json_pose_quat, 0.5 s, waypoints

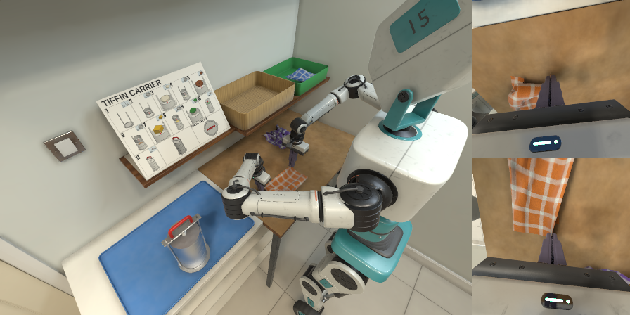R 442 -142 37, 0 0 -100, 100 0 0, 2. L 467 89 20, 0 -26 -96, 100 0 0, 3. Base. Camera 30 641 900, 54 -49 -69, -70 -71 -5
{"right": {"position": [0.442, -0.142, 0.037], "rotation": [0.001, 0.706, 0.708, 0.001], "gripper": 0.002}, "left": {"position": [0.467, 0.089, 0.020], "rotation": [0.095, 0.701, 0.701, -0.093], "gripper": 0.003}, "base": [0.000, 0.000, 0.000]}

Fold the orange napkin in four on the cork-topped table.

{"right": {"position": [0.442, -0.143, 0.037], "rotation": [0.001, 0.706, 0.708, 0.000], "gripper": 0.003}, "left": {"rotation": [0.091, 0.701, 0.702, -0.092], "gripper": 0.042}}
